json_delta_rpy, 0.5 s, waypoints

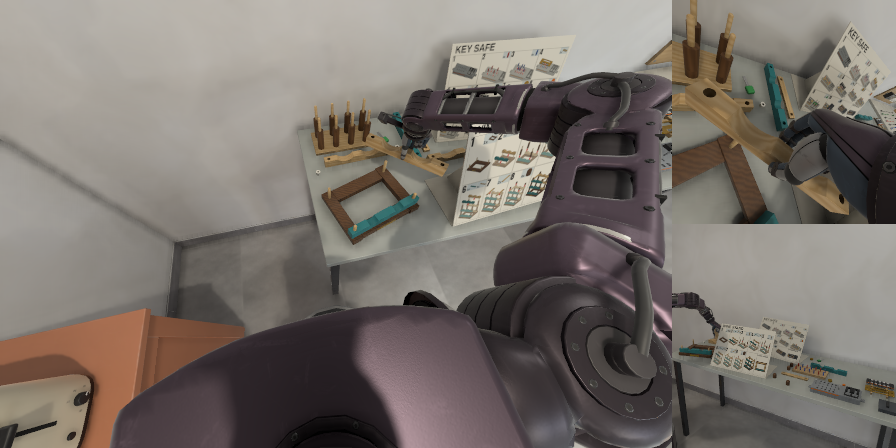R 540 -329 144, -9 8 -99, 70 -70 -12, 19, tips 12 24 104, 20 55 105, 5 56 105, -8 35 48, -18 34 43. Base. Camera 113 -18 638, 44 -10 -89, -23 -97 0

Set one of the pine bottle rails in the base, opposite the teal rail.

{"arm": {"position": {"x": 10.2, "y": 78.7, "z": 21.8}, "rotation": {"roll": 0.2, "pitch": 0.0, "yaw": 26.5}, "grip": 0.06, "thumb": {"thumb_x": 1.4, "thumb_y": 15.6, "thumb_z": -4.1}, "index": {"index_x": -1.0, "index_y": -8.5, "index_z": -2.3}, "middle": {"middle_x": 0.1, "middle_y": -7.6, "middle_z": -2.4}, "ring": {"ring_x": -0.1, "ring_y": -0.3, "ring_z": 0.5}, "little": {"little_x": 0.3, "little_y": 0.0, "little_z": 0.0}}, "base": {"forward": 0.0, "left": -0.1, "turn_left": 0.0}}
